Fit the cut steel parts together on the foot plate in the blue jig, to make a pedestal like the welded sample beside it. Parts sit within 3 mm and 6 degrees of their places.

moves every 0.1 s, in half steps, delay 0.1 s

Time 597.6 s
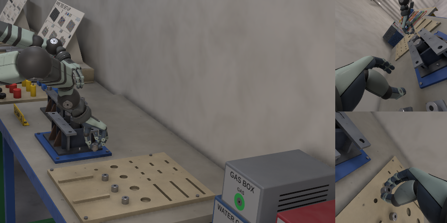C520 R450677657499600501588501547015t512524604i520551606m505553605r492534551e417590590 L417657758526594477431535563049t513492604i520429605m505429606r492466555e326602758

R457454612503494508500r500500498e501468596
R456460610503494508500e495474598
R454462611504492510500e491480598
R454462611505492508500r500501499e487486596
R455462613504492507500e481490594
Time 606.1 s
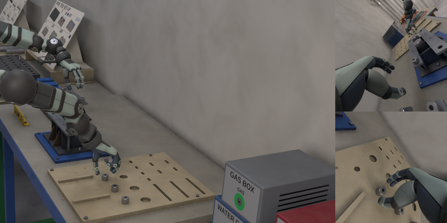C520 R461689633500600500589500546039t512513604i520564606m505565605r492534555e410603569 L417657758526594477431535563049t513492604i520429605m505429606r492466555e326602758

R498496504
hold
R497496502
hold
hold
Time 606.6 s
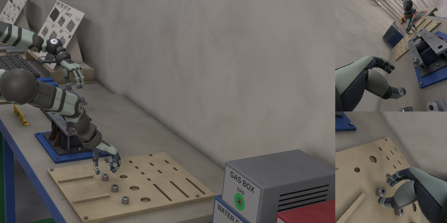C520 R461689634500600500589500546039t512513604i520564606m505565605r492534555e410602570 L417657758526594477431535563049t513492604i520429605m505429606r492466555e326602758

hold
R497508499t501504500i500497500m500497500
R497520499t501505500i500495500m500495500
R497524499t500505500i500495500m500495500
R497520499t500505500i500494500m500495500
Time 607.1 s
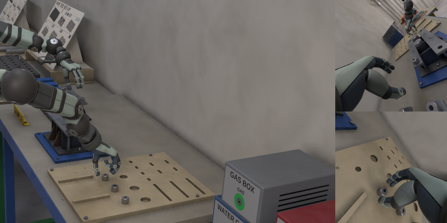C520 R461691634500600500589500546034t513516605i520562606m505563605r492534555e411603571 L417657758526594477431535563049t513492604i520429605m505429606r492466555e326602758

Rt500504500i500494500m500495500
Rt500504500i500494500m500495500
Rt500504500i500494500m500495500
Rt500505500i500494500m500495500
Rt500505500i500494500m500495500
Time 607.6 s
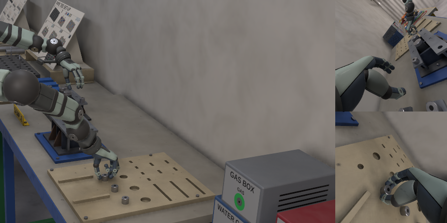C520 R461694633500600500589500546020t513522605i520554606m505555605r492534555e412603571 L417657758526594477431535563049t513492604i520429605m505429606r492466555e326602758

Rt500499500i500499500m500495500
R497500499t500506499i499496499m500498499
Rt501512497i499494498m500496498r500500498
Ri499494498
R496494500r500500497
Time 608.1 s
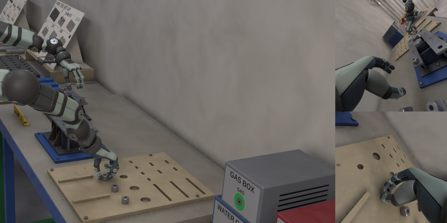C520 R461694634500600500589500546016t513523605i520552606m506552605r492534555e412603572 L417657758526594477431535563049t513492604i520429605m505429606r492466555e326602758

R497476502i499494498e498500497
R494452506t501510497m499496498r500500498
R479432527501498502500r500500498
R464424551502498503500
R449430577500496504500t501512497i499493498m500495498r500500498
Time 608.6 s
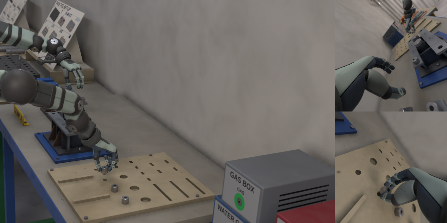C520 R459685636499600500588501547016t513524605i520551606m505552605r492534551e410601570 L417657757526594477431535563049t513492604i520429605m505429606r492466555e326602758

R438444593502494506500t501513496i499492497r500500498
R434454601503494508500t502514496m500494498
R432462602503496508500i498492497r500501498
R430464603503496508500e515456599
R431466605504494507500m500494497
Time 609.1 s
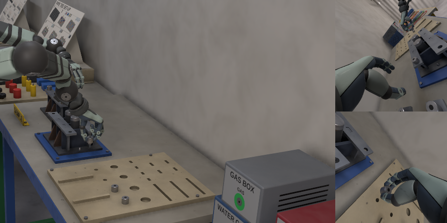C520 R444671661494600502586505551015t512524604i521551606m505552605r492534549e415586588 L417657758526594477431535563049t513492604i520429605m505429606r492466555e326602758

R431466605504494507500
R433466604504494507500r500501499
R432466602503494508500
R432466602503494508500
R432468602504494507500e476488593
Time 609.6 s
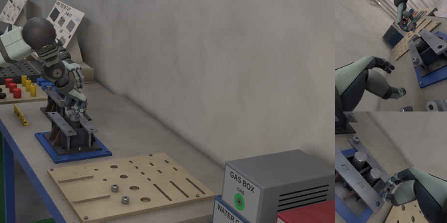C520 R426662689487599504583509555015t513524604i520551606m505552605r492535547e413576615 L417657758526594477431535563049t513492604i520429605m505429606r492466555e326602758

R432472602504494507500e473496593
R433482604504494507500e470502595
R435496600503494505500e469512593
R450530574503496505500
R468560544
